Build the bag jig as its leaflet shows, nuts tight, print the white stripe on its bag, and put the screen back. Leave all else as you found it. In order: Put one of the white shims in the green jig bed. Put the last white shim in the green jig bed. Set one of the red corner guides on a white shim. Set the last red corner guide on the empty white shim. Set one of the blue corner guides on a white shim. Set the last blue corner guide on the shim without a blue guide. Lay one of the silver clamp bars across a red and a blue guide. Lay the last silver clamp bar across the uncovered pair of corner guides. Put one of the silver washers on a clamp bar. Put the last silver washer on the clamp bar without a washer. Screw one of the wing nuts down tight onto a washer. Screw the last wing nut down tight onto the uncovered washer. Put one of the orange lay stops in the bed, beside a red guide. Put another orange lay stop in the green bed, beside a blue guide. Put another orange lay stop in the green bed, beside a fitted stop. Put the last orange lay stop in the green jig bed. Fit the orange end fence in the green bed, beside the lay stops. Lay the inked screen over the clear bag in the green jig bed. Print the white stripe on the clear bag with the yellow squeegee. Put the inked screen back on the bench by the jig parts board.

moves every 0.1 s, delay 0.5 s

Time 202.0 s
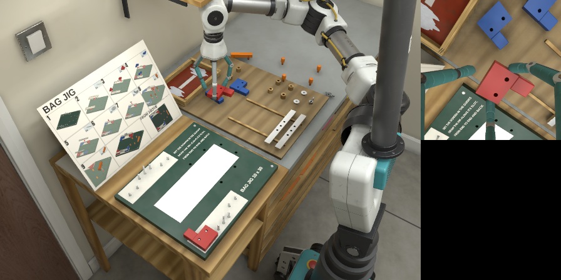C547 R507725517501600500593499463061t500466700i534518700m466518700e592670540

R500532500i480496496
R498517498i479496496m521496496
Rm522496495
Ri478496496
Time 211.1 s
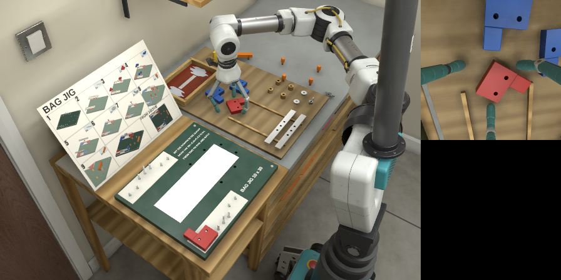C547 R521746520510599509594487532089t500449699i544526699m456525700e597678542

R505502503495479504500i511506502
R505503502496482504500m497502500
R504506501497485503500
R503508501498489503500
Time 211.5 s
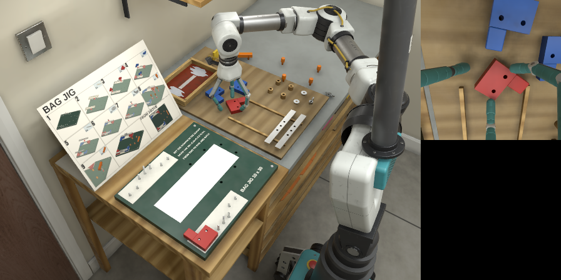C547 R521744520507600507587490548056t500462698i529516698m472516698e602678542

R502506500499493501500
R501502499499497501500
hold
hold
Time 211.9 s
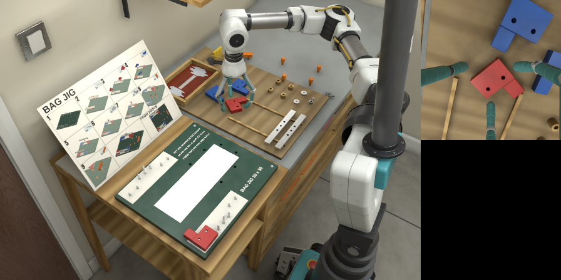C547 R523745522502600502573498568080t500453699i540523700m460523699e608679543

hold
R500499500500499500500t500506500i495497500m505497500
R499499501t500511500i490495500m509495500
R499499502500498500500t500504500i495497499m505497500
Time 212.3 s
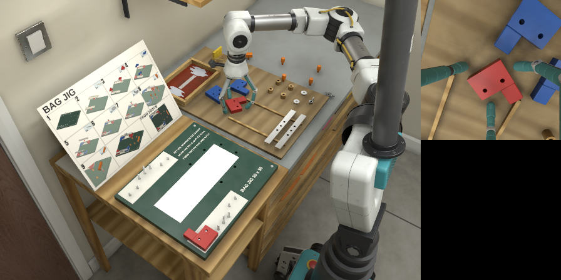C547 R523747522500600500567500574080t500453699i540523700m460523699e610680544

R498499502500498500500t500501500i499500500m501500500
Rt500503500i498499500m503498500
R500499499501499500500t500507499i492496499m507496499
Rt500501500i498499500m501499500
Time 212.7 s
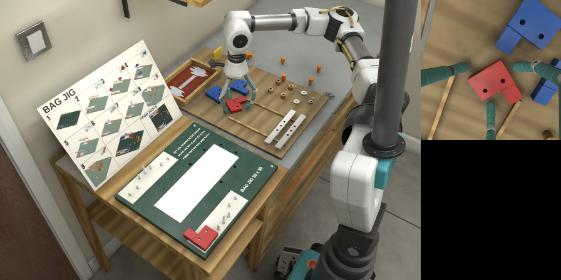C547 R523747522500600500567501574069t500460699i536520700m465521699e610680544

Rt500503500i497498500m503498500
R500498499t500499501i502501501m498501501
Rt500502500i498499500m502499500
Rt500505500i496497500m504498500
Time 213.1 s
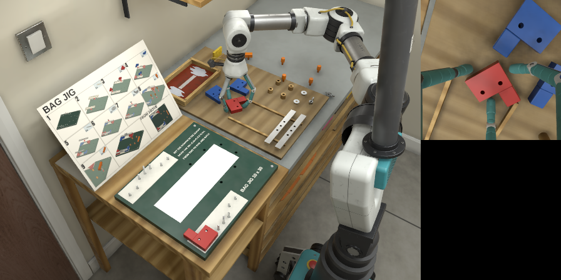C547 R523748523500600500566501575058t500465699i531518699m470518699e609680543

hold
Rt500505500i496497500m504498500
Rt500502499i497499499
Rt500506498i492496498m508495498
Rt500510497i487493496m513492496
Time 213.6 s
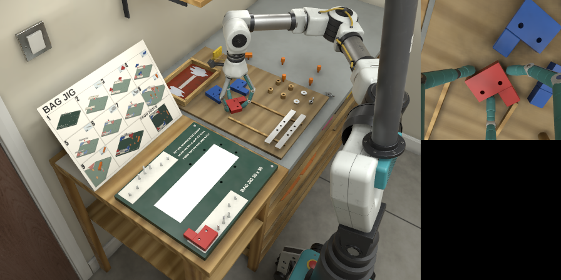C547 R523747523500600500565500576052t500467699i528516699m472516699e609680543

Rt500511498i486492497m514491496
R500498498t500510498i487492497
R501491498
R501483499
R500475499
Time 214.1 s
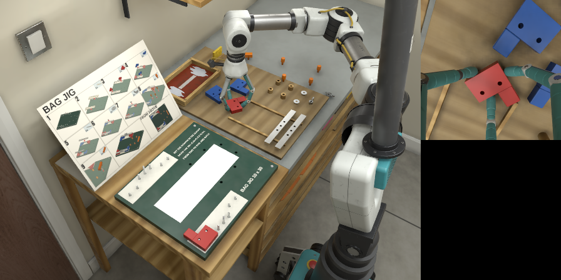C547 R523747523500600500565500576047t500470699i525515699m474516699e609680543

R500471499
R498468496
R494468492500503500500
R482473478500509500500
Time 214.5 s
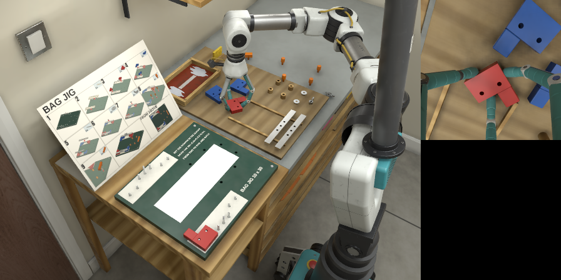C547 R523746523500600500565500576045t500471699i524514699m474515699e609680543

R468481463500516499500e460488493
R455489449500521499500
R449495443500523500500
R448498441500524500500
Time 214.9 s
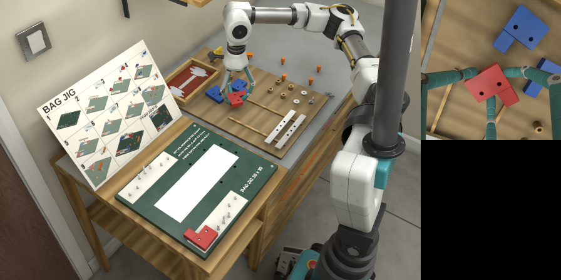C547 R522737523499600500566500576045t500471699i524514699m474515699e608676543

R448499441500525501500i489493497m513490496
R448498440500526501500
R448499440501526501500e440493466
R448499440501525500500e441493461
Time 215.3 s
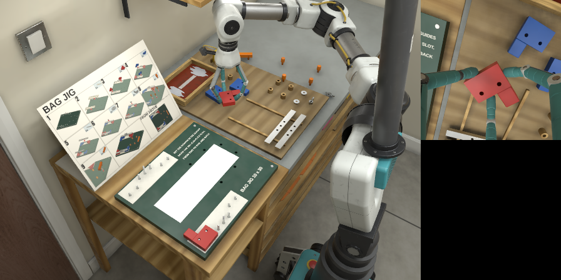C547 R511731510500600500578500562045t500471699i524514699m474515699e590672539

R448499441500525501500e443493457
R448498441500525501500
R450500443500525501500
R457506450500521501500
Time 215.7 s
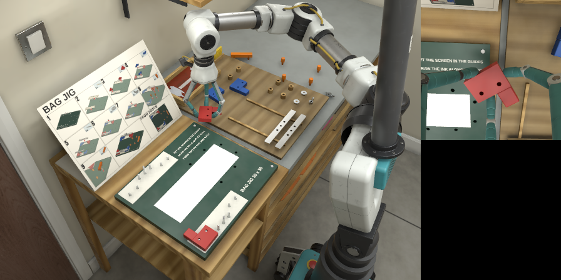C547 R493731490500600500593500536045t500471699i524514699m474515699e568670529

R466515460500517501500
R480522476500510501500
R491523489
R499516497
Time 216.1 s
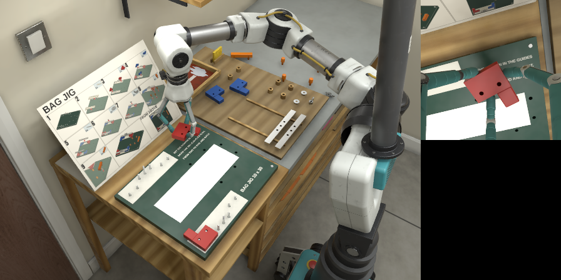C547 R475731470500600500600499507045t500471699i524514699m474515699e548668513

hold
R501501499
hold
hold
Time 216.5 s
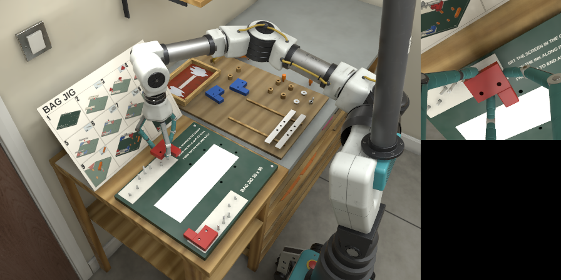C547 R464735458501600501599499488045t500471699i524514699m474515699e540670503

R501501500
R502504501499500499500
R502506501
R502506500
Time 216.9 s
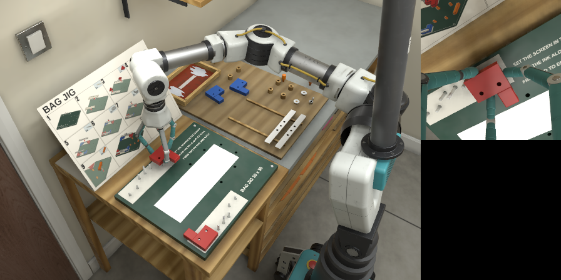C547 R463740458500600500599500488045t500471699i524514699m474515699e540672504

R501506499
R501507498
R500509499
R500509499
R500506499
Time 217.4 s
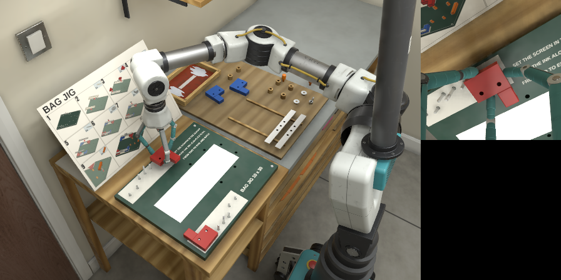C547 R464741458501600499599499488045t500471699i524514699m474515699e540673504

hold
hold
Rm514489496
hold
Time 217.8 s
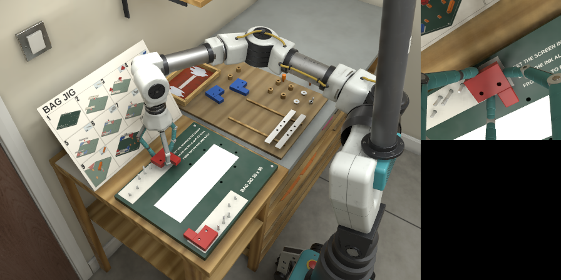C547 R464744458501600499599499488045t500471699i524514699m474515699e540675504

Rt500507499i492495498m511492497
Rt500502499i497498499m504497499
R500498499t500499500i501500500m499500500
Rt500499500i501501500m499501500
Rt500498500i502501500m499501500
Rt500498500i502501500m499501500
R501497499m499500500
R501489499
R501480499i502501500
